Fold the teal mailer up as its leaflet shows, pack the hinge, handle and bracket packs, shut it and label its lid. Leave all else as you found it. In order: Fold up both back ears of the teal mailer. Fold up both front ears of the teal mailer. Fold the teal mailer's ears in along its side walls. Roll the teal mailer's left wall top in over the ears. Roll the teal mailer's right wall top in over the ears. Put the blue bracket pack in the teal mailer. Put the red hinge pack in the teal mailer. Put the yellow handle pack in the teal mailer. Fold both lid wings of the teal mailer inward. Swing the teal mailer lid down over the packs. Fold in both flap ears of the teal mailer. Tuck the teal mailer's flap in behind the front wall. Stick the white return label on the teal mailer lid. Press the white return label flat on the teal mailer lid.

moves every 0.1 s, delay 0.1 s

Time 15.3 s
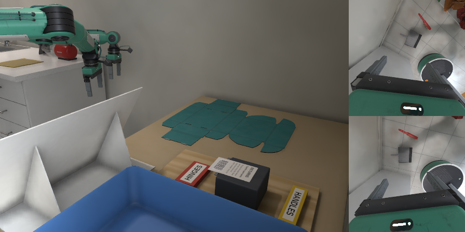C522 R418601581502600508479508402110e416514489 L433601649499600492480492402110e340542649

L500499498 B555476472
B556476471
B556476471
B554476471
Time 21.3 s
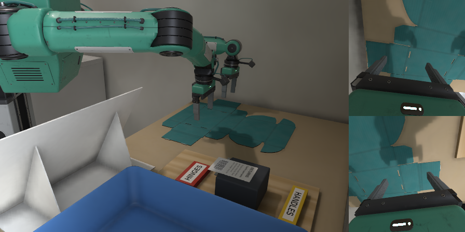C522 R533601514504600507448508415110e500514427 L569601573496600493448492415110e481542604

B505498498
B505498497
B504498497
B504498498
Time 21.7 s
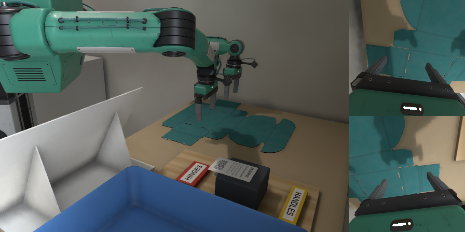C522 R535601512504600507448508415110e502514426 L572601570496600493448492415110e484542602

B504498499
B503499498
B502499498
B502499499
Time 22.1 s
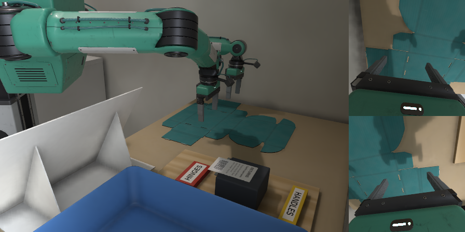C522 R537601510504600507447508416110e503514425 L573601569496600493447492415110e486542601

hold
hold
hold
R500501499500500500466 L501500500500500500466
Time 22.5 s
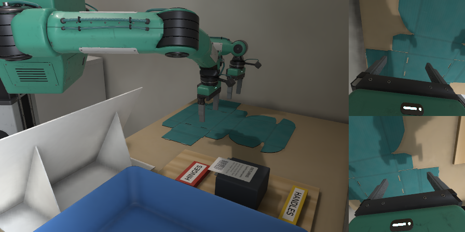C522 R537601510504600507447508416110e503514424 L574601569496600493447492415110e486542601

R506513497 L512510502
R513526495500499500500 L525520504
R514533494 L526528504
R508533496 L514532502
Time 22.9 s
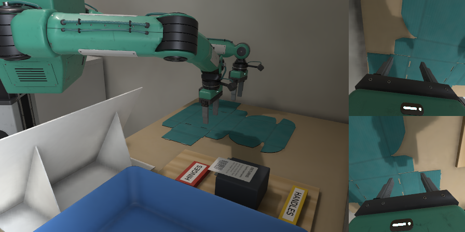C522 R541608509504600507448508415076e503520426 L581607570496600493447492415076e492542588

R501529498e499519509 L502532501
R498521500 L497526501
R498514500 L498518500
R499512499 L498513499
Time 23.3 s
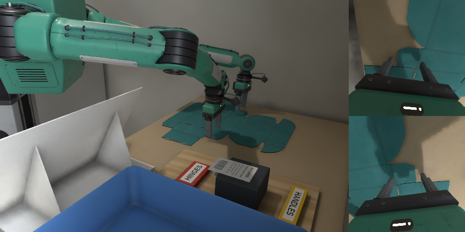C522 R542620509504600507448508415076e503526428 L584620571496600493447492415076e494545578

R499509498 L497508498
R499504498 L496504499
hold
hold
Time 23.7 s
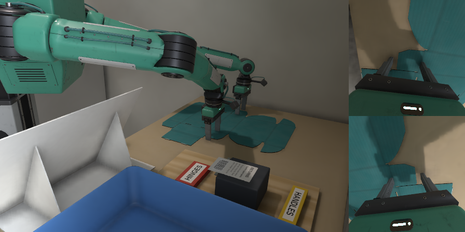C522 R542621509504600507448508415076e502528429 L584622571497600494448493415075e495545575

R502503503 L495502495
R505502508 L493501491499499501500
R507501511 L492501488
R506500510501500499500 L492500490500500501500
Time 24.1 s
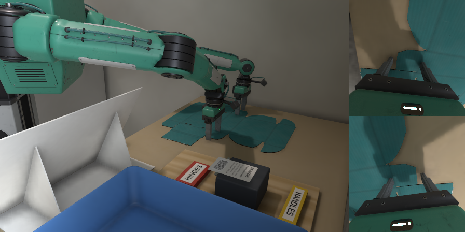C522 R543622510503600505448506415077e502529432 L583622569497600495449494414076e493546579

R503499506497500501500 L493498492503501498500
R501496503493500504500 L495496495507501495500
R500494503490500506500 L496493495510501494500
R500492504491500506500 L495493494509500494500e498497510
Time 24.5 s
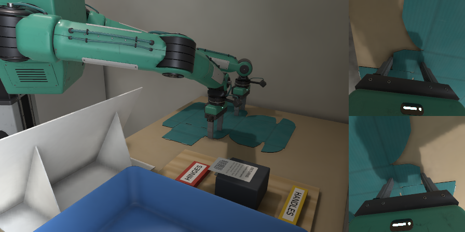C522 R544621512498600497447496415077e502529441 L582621568502600504448504415077e490548586

R501487505498500501500 L494488492502500499500e500494504
R503482507506500496495 L494482490494500503495
R504478509510500494500e503486484 L493478486490500506500
R506477511512500493489e504486486 L491478484489501507487
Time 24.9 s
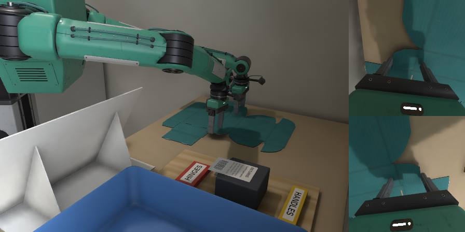C522 R545616513497600494447494415074e502525440 L581615568504600506449507414074e490545590

R507479513512500493500 L490482484488501508500
R508484515512500493489 L490489483487500508488
R508489514511500493500 L491492484488500507500
R509495515511500493485 L490496483489500507485
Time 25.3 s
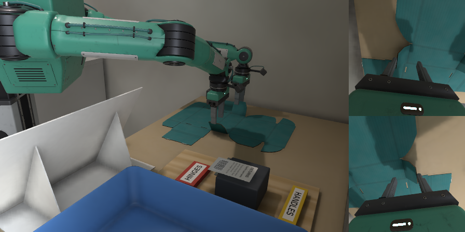C522 R547607517506599508448510415055e503521434 L578606563495600491449490415054e491543590

R509500516511500493500 L489501481489501507500
R510508516511500494500 L489508481488500507500
R510516517511500494500 L488516480488500507500
R510525516511500493500 L489524481489500507500
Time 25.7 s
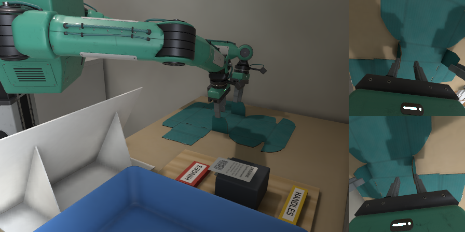C522 R551604524514596523449527418039e503523433 L574604556487596477450474417039e491544587

R507533512510500494500 L492532486490501507500
R505532508509500495500 L495526490490500506500
R501514502507500495500e498511495 L495513495493500503500
R496508497 L495508500
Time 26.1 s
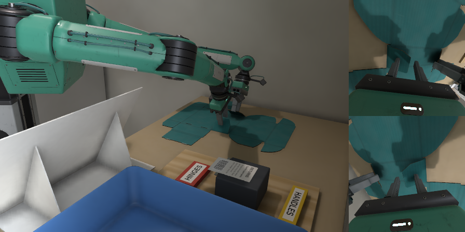C522 R555616529521591535452541423040e502531431 L573616551478591464453458422039e492549580

R496505497 L497505501499500500500
R498505498 L498504501
L498502500
R499502499
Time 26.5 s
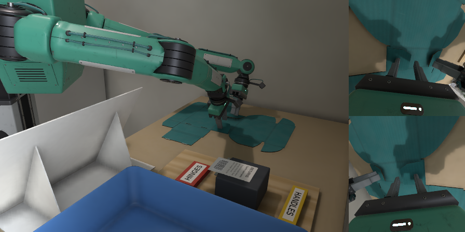C522 R554617528523590537453544423040e502532431 L572618552477590462453456423039e493548576

hold
hold
R492479490494500503500 L503479511506500496500
R482458481489500507536e505466493 L507459523512500493537
R470449483487500508500e504458495 L500450535514500491500e489482550
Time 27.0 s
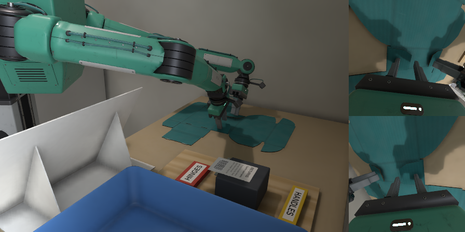C522 R551610524519593530451536421048e503525429 L575610556482594470451465420052e492546585

R457459490487500508500e502464501 L487459539513500492500
R449475504489500507500e501477512 L471476542511500493500
R445491516491500506500 L460492540508500495500
R443506521493500505500 L455507540506500497500
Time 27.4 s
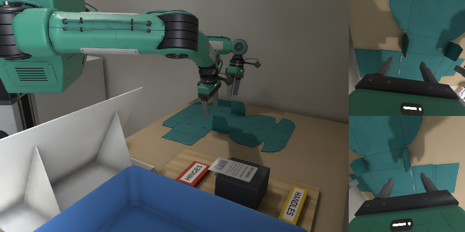C522 R531599525510598515448518416076e503514432 L564599573492599486449484416076e480543610

R444513521494500504500e499502529 L456514538505500498500
R446522518496500503500e498506530 L458523536504500498500
R450527516497500502500 L461528534503500499500
R457530512 L467530530502500499500
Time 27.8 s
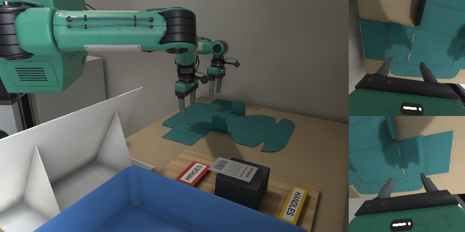C522 R512607532506599508447510416076e502516443 L549607587495600491448490415076e463547628

R466528509499499501500 L475527524502500499500
R478525505 L483524515
R488520503 L491519507
R496516500 L496515502
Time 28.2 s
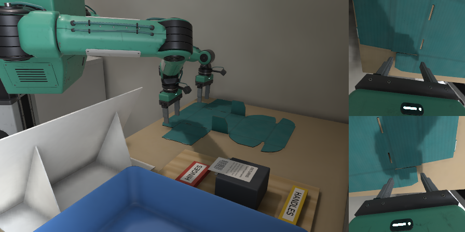C522 R499618536504600507448508415076e501523449 L540618596496600493448492415076e455549633

R498512499 L499511500
R499506499e499502504 L499507499
Re499500505
R499503500500500500500
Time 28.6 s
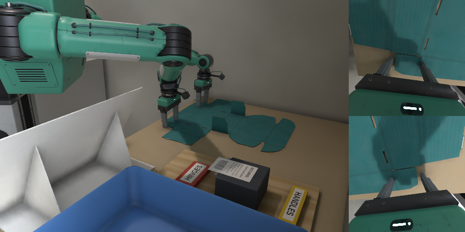C522 R499621536504600506448508415075e501524450 L540622597497600494448493415076e455550632

hold
hold
R500502502501499499500 L496501499
R502501505501498499500 L493501497499501501500
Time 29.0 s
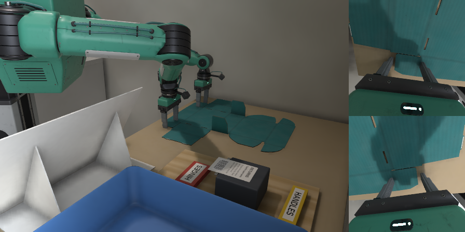C522 R499622536504600506448507415076e501524451 L540622597497600494448493415076e455550632

R504501508 L491501495
R504501508501500500500 L492500493500500500500
R503499505497500502500 L495498494504499498500
R502497503493500504500 L497496495508500495500
